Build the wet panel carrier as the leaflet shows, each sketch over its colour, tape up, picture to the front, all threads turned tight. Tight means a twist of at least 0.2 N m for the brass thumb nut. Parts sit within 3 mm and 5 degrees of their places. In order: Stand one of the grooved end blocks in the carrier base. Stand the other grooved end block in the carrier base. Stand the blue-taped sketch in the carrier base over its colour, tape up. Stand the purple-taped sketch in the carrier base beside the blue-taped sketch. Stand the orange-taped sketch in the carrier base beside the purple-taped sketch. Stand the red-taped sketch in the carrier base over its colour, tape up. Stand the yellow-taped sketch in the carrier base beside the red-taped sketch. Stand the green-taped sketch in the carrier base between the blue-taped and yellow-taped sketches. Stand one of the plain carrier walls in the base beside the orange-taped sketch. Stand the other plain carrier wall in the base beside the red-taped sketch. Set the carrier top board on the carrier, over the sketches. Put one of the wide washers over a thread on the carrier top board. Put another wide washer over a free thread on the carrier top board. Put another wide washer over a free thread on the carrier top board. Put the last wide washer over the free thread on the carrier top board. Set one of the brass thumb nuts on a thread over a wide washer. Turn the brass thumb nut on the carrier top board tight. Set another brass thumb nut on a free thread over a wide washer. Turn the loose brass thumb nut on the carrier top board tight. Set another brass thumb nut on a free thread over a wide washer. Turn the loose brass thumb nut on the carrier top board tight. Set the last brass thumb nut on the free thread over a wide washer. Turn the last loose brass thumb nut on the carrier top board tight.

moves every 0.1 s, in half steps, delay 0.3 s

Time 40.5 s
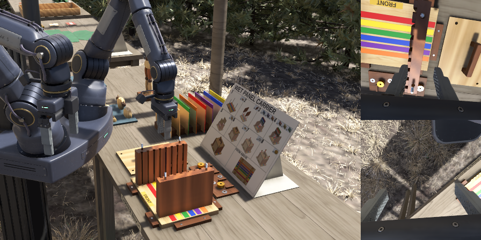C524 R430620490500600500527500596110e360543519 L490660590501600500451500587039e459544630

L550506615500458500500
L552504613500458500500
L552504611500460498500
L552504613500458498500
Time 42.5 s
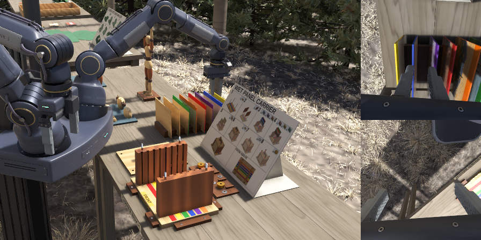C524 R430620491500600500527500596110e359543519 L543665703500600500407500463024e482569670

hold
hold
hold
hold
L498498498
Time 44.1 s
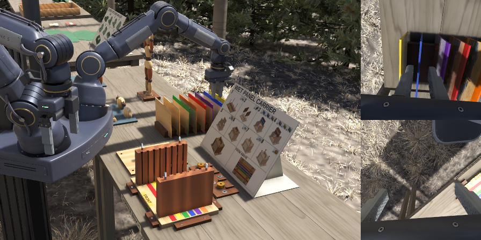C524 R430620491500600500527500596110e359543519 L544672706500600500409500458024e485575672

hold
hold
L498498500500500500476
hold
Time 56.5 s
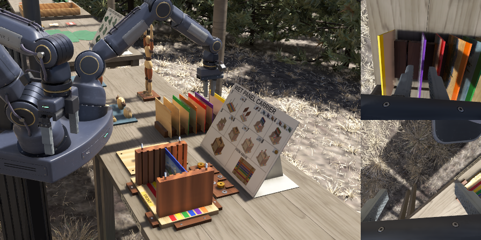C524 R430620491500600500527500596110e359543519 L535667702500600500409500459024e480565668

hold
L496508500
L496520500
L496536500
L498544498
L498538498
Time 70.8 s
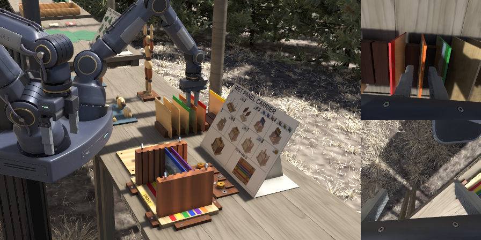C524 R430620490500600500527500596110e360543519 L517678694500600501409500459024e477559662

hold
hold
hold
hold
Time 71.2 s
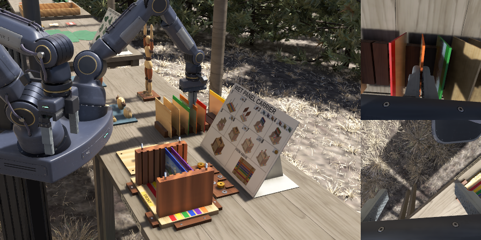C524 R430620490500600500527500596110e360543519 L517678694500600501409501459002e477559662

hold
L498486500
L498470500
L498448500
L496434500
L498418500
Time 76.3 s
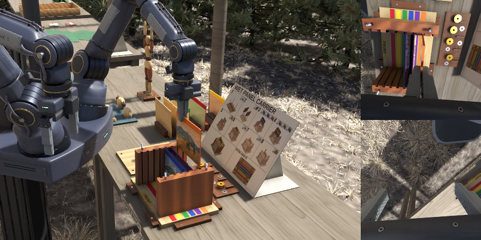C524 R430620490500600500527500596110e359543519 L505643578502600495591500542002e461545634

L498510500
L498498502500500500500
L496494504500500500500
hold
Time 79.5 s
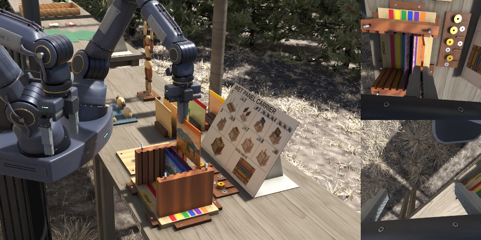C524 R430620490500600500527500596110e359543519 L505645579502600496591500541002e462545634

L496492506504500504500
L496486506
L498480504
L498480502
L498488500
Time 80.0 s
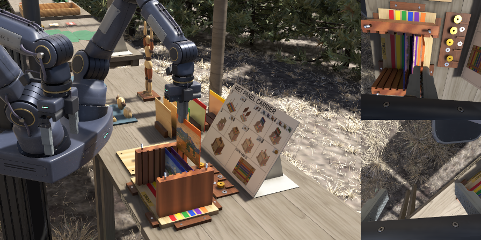C524 R430620490500600500527500596110e359543519 L505644579501600496591500541002e462545634

hold
L500498500
hold
L500498502498500498500
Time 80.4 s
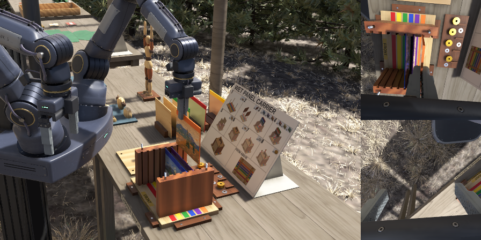C524 R430620490500600500527500596110e359543519 L505641579501600498591500541002e461545634

L500500500496498496500
L500504500496498496500
L500506500
L498508502
L496510504
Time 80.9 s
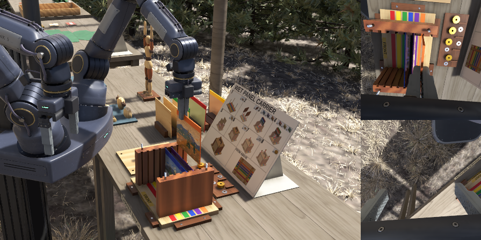C524 R430620490500600500527500596110e359543519 L505641578502600496591500542002e461545634

L496510506
L498508504
L498508502500500500500
L498510500502500502500
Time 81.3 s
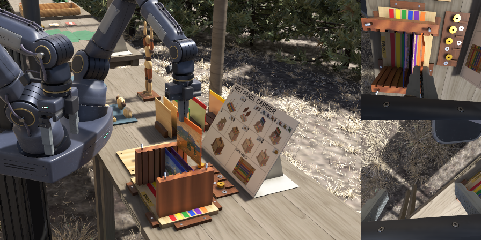C524 R430620490500600500527500596110e360543519 L505643578502600496591500542002e461545634

L500508500
L502506498504500502500
L502508498
L500508496504500502500
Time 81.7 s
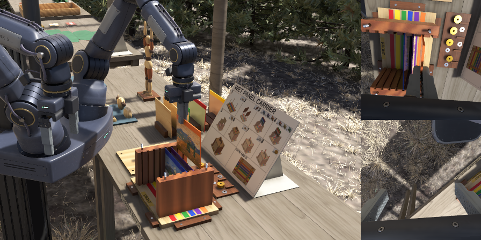C524 R430620490500600500527500596110e359543519 L505645579502600496591500542002e462545633

L500506498
L500502500502500500500
L498500502
hold
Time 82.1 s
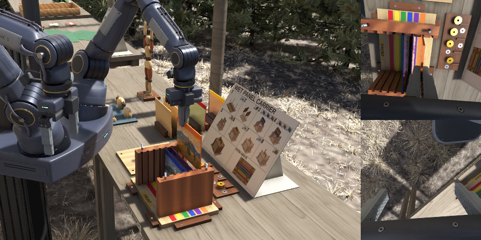C524 R430620490500600500527500596110e359543519 L506647578501600499591500542002e464547630

hold
L498510500
L498528500
L498550502
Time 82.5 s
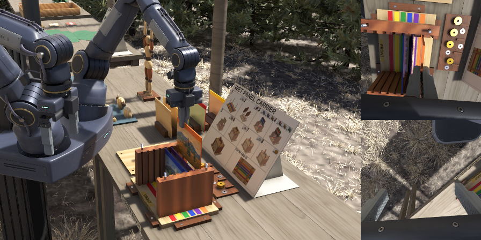C524 R430620490500600500527500596110e359543519 L506648578500600500591500542002e464547630

L498564502
L498572502
L498576504
L498570502
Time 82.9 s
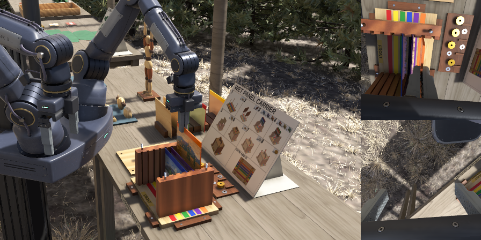C524 R430620490500600500527500596110e360543519 L506653577500600500591500542002e466549627

L498558502
L498542502
L498524502500500502511
L498508502
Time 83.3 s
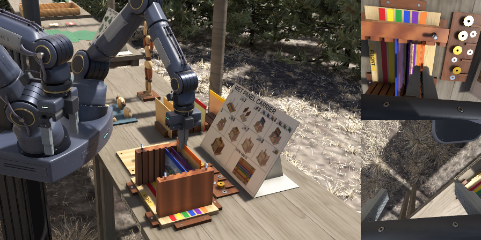C524 R430620490500600500527500596110e359543519 L506669577500600500591500542002e472555622

hold
hold
hold
hold
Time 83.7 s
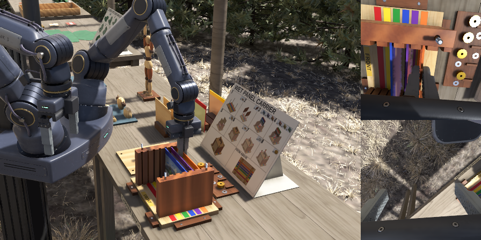C524 R430620490500600500527500596110e359543519 L506675577499600500591500542012e475558620

L498484502
L500466502
L501440508500496500500
L501422520500486498511
L508428554500462498500
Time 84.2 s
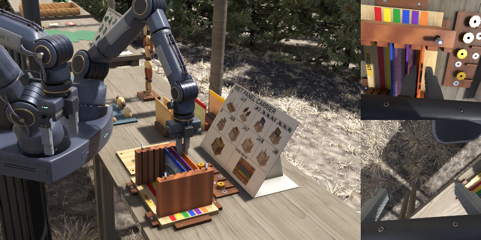C524 R430620490500600500527500596110e359543519 L506674577499600500591500542013e474558620

L514450589500436500500
L520480617500416500500
L519502625500408500500
L519510629500404500500
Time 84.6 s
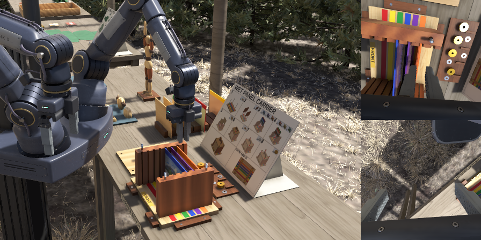C524 R430620490500600500527500596110e359543519 L506661582500600500585499553021e468550627

L521510629500406500500
L521510629500406500500
L519510627500406500500
L521510629502404500500
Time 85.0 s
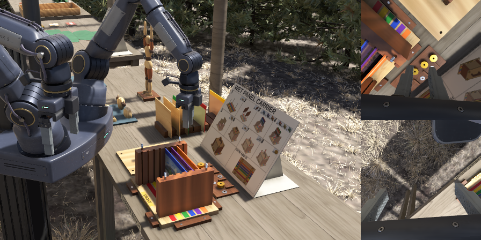C524 R430620490500600500527500596110e360543519 L511659607500600500536500593024e464546638

L521510629502404500500
L521510629502404500500
L519510629500404500500
L519510629500404498500
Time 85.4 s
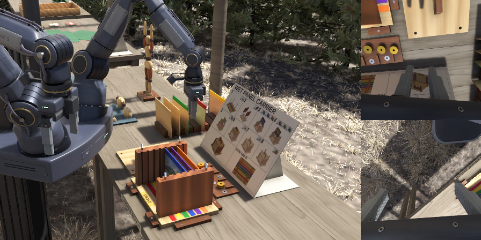C524 R430620490500600500527500596110e360543519 L515662634500600500468500595024e463545645

L519510629502406498500
L521510629502406500500
L521510627500406500500
L518510619500410500500
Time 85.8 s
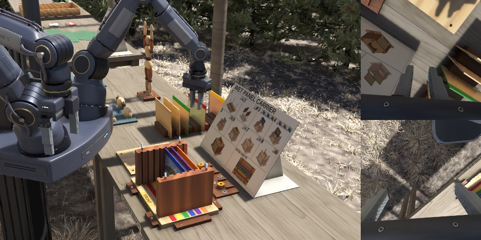C524 R430620490500600500527500596110e360543519 L520664660500600500415500552024e467548650

L515508603502424498500
L512506577502444498500
L507502548500464500500
L501500520500484500500
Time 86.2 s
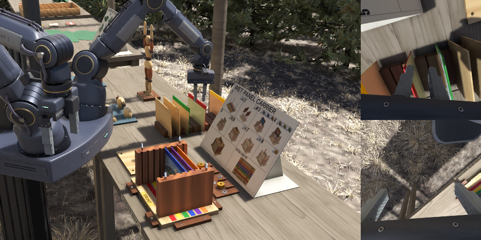C524 R430620490500600500527500596110e360543519 L524666686499600500401499487024e475556655

hold
L498498500
hold
L498498500500500500500
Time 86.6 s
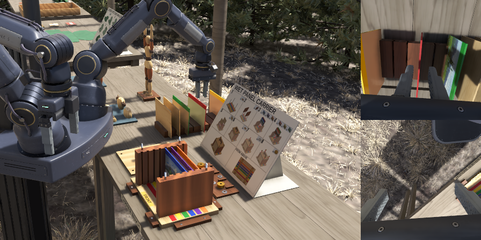C524 R430620491500600500527500596110e359543519 L526667698499600500409499459024e479561658

hold
L498504500
L498514500
L498528498
L498540498
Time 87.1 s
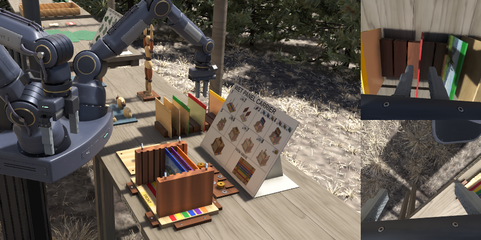C524 R430620491500600500527500596110e359543519 L526667698499600500409500459024e479561658

L498542500
L496532500
L496518500
L498508500
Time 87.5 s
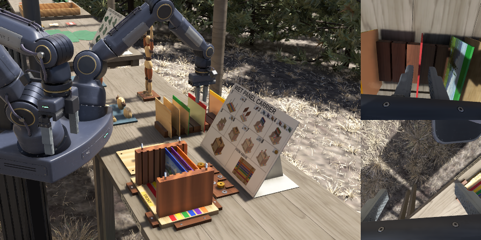C524 R430620490500600500527500596110e360543519 L526674698499600500409499459024e481563659

hold
hold
L498498500500500498476
hold
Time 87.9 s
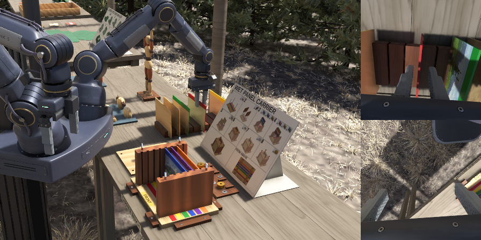C524 R430620491500600500527500596110e359543519 L526678698499600500409500459024e483566660

L498498500500500500500
hold
hold
hold
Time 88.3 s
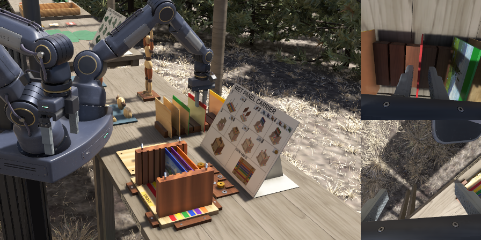C524 R430620491500600500527500596110e359543519 L526678698500600500409500459024e483566660

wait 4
L498498498
hold
L498498498
hold
hold
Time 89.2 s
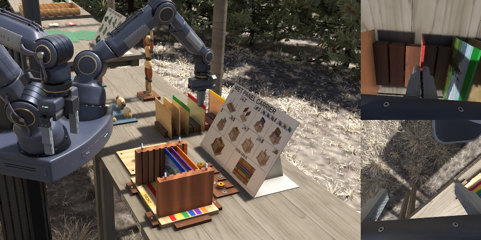C524 R430620491500600500527500596110e359543519 L526678698500600500409500459002e483566660

L498484500
L498468500
L498446500
L498432498
L498416498
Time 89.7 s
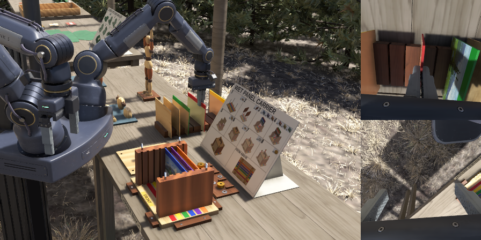C524 R430620491500600500527500596110e359543519 L526676698500600500409500459002e483565659

L498408496500502500500
L493402486500510500500
L488406471500520500500
L478418443500540500500
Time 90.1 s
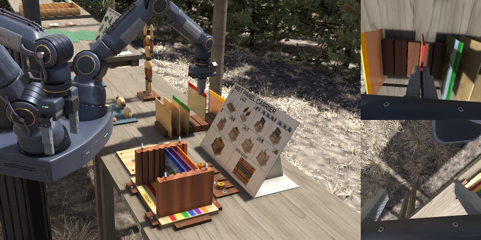C524 R430620491500600500527500596110e359543519 L526661697500600500409500459002e477558658

L468438418500556500500
L461458397498572500500
L458476385498580500500
L457486381498582500500
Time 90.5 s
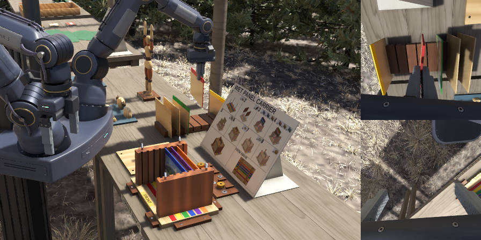C524 R430620491500600500527500596110e359543519 L523643689501600500402501478002e465548655

L455488381498582500500
L455486381498582500500
L455486381500582498500
L455486379500584498500
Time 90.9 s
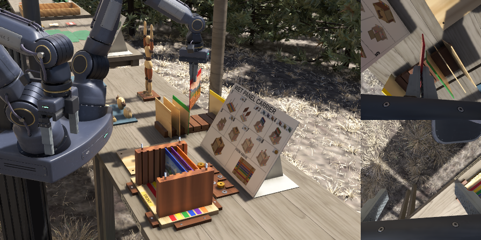C524 R430620490500600500527500596110e360543519 L516639668501600499404501527002e450540655

L456488383498580498500
L456488383498580498500
L458486383498582498500
L458486383500582498500
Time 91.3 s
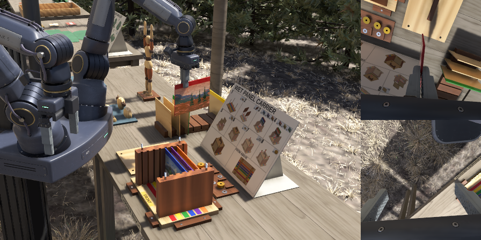C524 R430620490500600500527500596110e360543519 L506636640501600499443502582002e441537657

L455488381500582498500e504496466
L455488381498582498500
L457486381498582498500
L458486385500580496500
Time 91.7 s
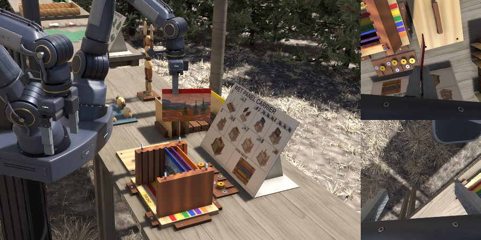C524 R430620490500600500527500596110e360543519 L497633615502600498499502600002e439536654

L455486381500582496500
L455486379498584496500
L460492389498578496500
L468522416500560496500
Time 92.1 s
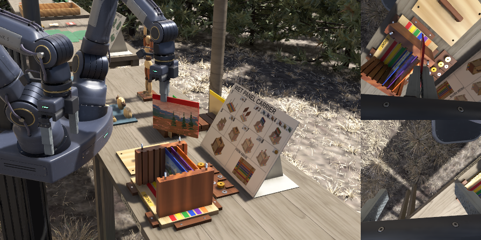C524 R430620490500600500527500596110e360543519 L488631590502600497556502583002e441536645

L478552447500538498500
L490556477498518500500
L498542494
L500522504
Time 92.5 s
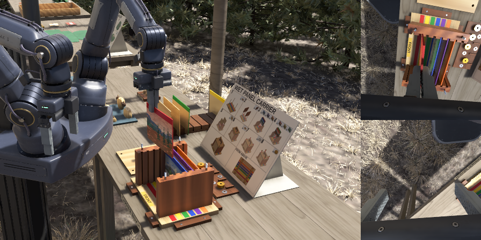C524 R430620490500600500527500596110e360543519 L481633569502600496589500546002e446537633

L498506504
hold
hold
hold
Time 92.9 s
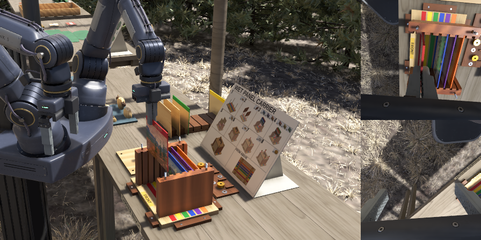C524 R430620490500600500527500596110e360543519 L480641566502600495591500542002e449539628

hold
L498498506
hold
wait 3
L500502500500500498500
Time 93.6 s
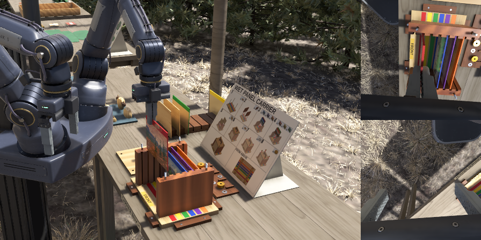C524 R430620490500600500527500596110e360543519 L480641567502600495591500542002e449539628

L500506500
L500510500
L498510502
L498510504
L496508506
L498508506
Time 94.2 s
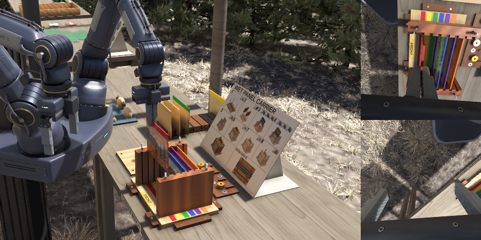C524 R430620490500600500527500596110e360543519 L480642566503600495591500542002e449540627

L498508504
L500510502502500502500
L500508500
L500508498504500502500
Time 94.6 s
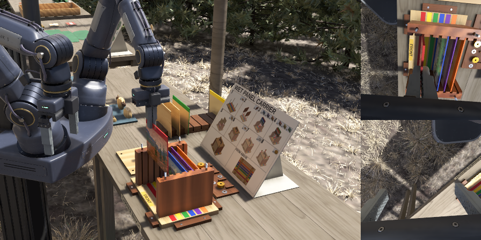C524 R430620490500600500527500596110e360543519 L480644567503600495591500542002e450540627

L500508498504500502500
L500508498504500502500
L500506498504500502500
hold
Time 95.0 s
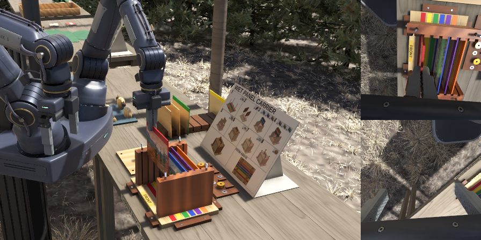C524 R430620490500600500527500596110e360543519 L481646566501600497591500542002e451541625

hold
hold
L498512502
L500528502
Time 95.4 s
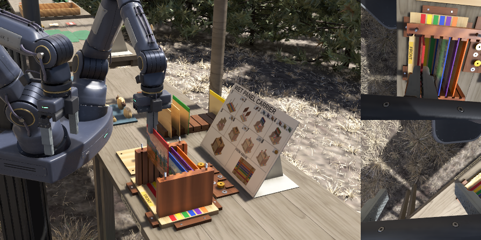C524 R430620490500600500527500596110e360543519 L481648566500600500591500542002e452542622

L500548502
L498564502
L498574502
L500576502
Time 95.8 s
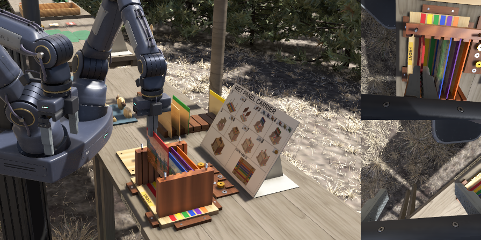C524 R430620490500600500527500596110e360543519 L481652566500600500591500542002e453543621

L500568502
L498560504
L498540502
L498522502500502500511
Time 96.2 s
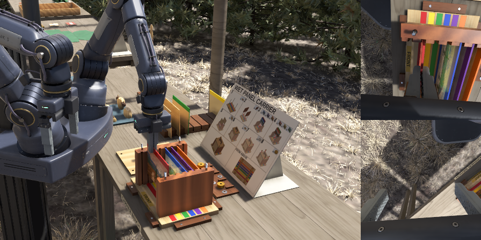C524 R430620490500600500527500596110e360543519 L481665566500600500591500542002e458548613

L498510502
hold
hold
hold
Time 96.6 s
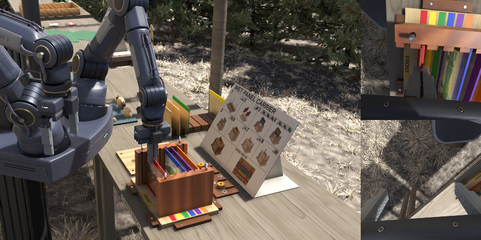C524 R430620490500600500527500596110e359543519 L481675566500600500591500541002e461553608

hold
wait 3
L498484502
L498468504
L501444508500496500500
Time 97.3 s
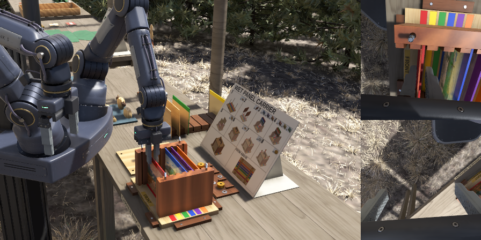C524 R430620490500600500527500596110e360543519 L481675566500600500591500541013e461553607

L507428518500490500500e471464542
L523434546498470500500
L538454580500452500511
L549478603500438500500
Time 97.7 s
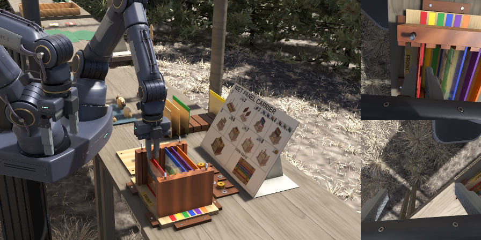C524 R430620490500600500527500596110e359543519 L481669566500600500591500542013e459550611

L554490612500432500500
L554498612500432500500
L554498610500432500500
L554498612502430500500
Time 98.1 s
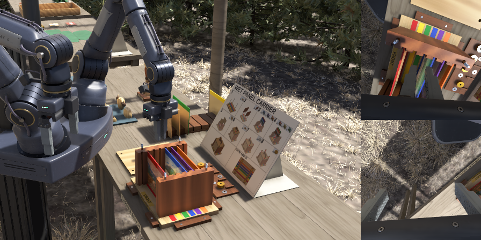C524 R430620490500600500527500596110e360543519 L488659580500600499574500568013e455543623

L554498614502430500500
L554498612500432500500
L554496610500432500500
L554496612502430500500
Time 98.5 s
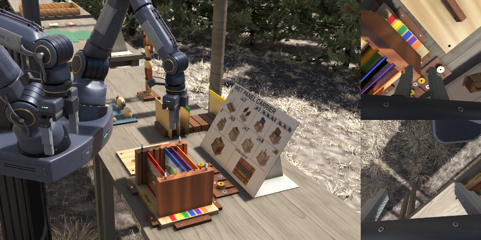C524 R430620490500600500527500596110e360543519 L500659603500600499532500595024e456542633

L552498609502432500500
L552498611500432498500
L554498612500432498500
L554498610500434500500
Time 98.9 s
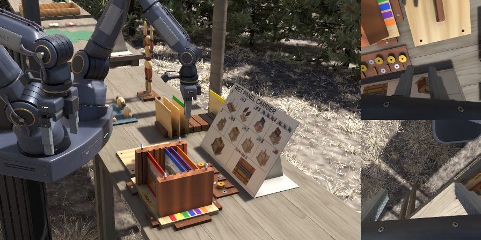C524 R430620490500600500527500596110e360543519 L511658626500600500482500598024e459543640

L554498610502432500500
L554498610502432500500
L552498609500432500500
L552498609500432498500
